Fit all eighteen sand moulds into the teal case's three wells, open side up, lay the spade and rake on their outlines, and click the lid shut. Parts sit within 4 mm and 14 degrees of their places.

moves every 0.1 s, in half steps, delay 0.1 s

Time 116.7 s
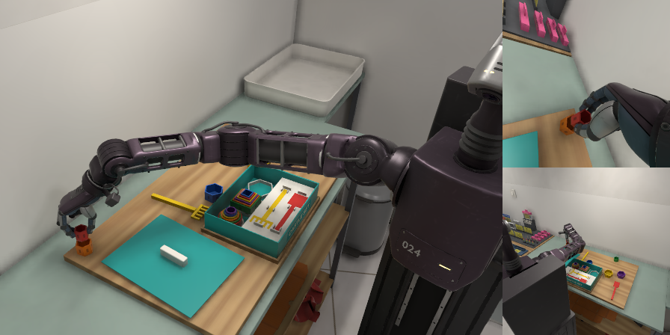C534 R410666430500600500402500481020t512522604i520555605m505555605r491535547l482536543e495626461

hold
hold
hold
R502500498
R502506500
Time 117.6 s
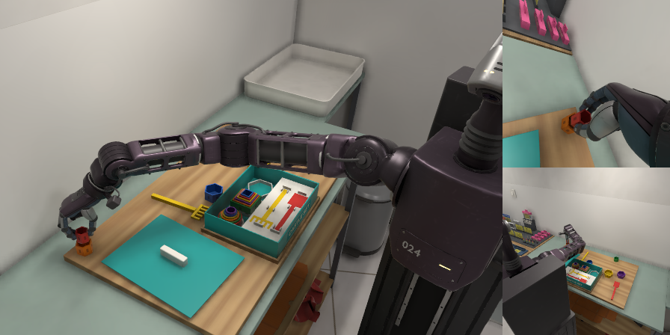C534 R410668430500600500402500481020t512522604i520555605m505555605r491535547l482536543e495627461

R504512500
R504510500
R502510500
R502510498
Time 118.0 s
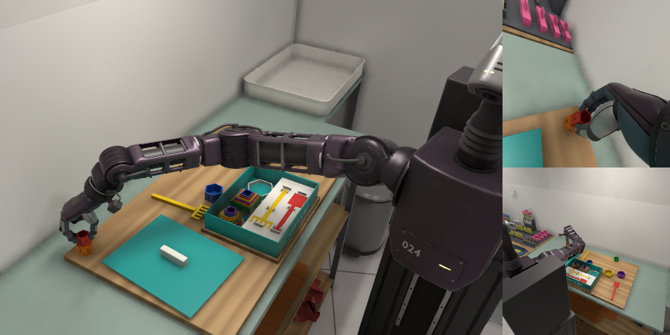C534 R410670430500600500402500481020t512522604i520555605m505555605r491535547l482536543e495628461

R502508498
R502504500
hold
hold
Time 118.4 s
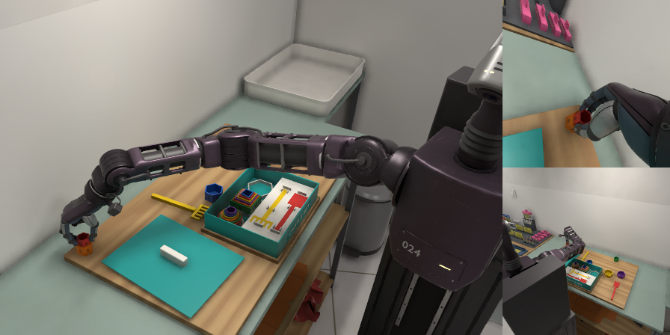C534 R410672430500600500402500481020t512522604i520555605m505555605r491535547l482536543e495628461

Rt501510498i500495499m500495499r500501500
Rt500504499i500498499m500498499
Rt500499500i500501500m500501500r500499500
Rt500497500i500503500m500503500r500499500
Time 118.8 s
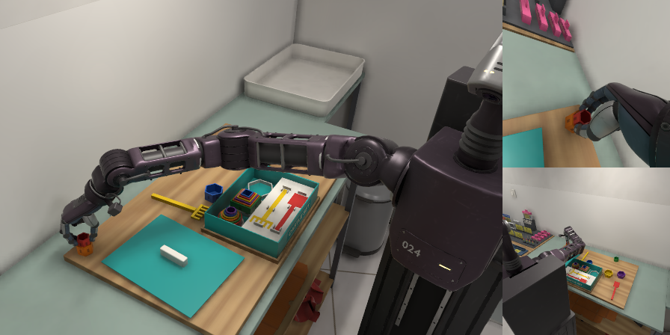C534 R410672430500600500402500481022t512521604i520555605m505555605r491536547l482536543e495628461

Rt500496500i500505500m500505500
Rt500491500i500510500m500509500r500500502l500498502
Rt500494500i500508500r500499503l500499502
Rr500499506l500499503
